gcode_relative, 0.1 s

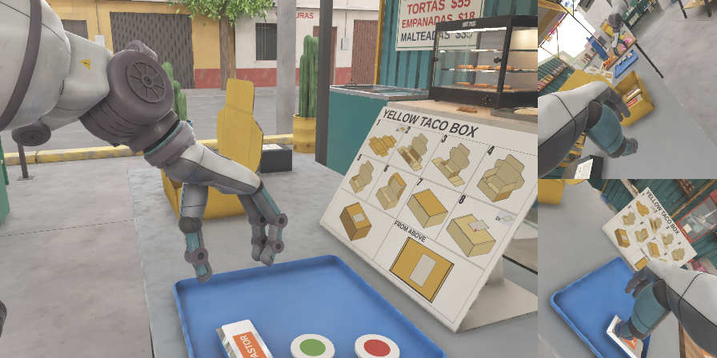R 598 -540 109, 6 -20 -98, 97 23 1, 68, tips 21 14 154, 30 102 155, 6 102 155. L 604 260 165, 22 -10 -97, -11 99 -13, 49, tips 21 -24 153, 29 -93 155, 6 -94 154. Base. Camera 465 -1042 374, 33 90 -28, 94 -35 0

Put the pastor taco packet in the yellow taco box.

T1 G91 G1 X-1.0 Y-15.4 Z-1.5 A0.0 B0.1 C-2.8 S68.5
T2 G91 G1 X0.0 Y0.0 Z0.0 A0.0 B0.0 C0.0 S49.8
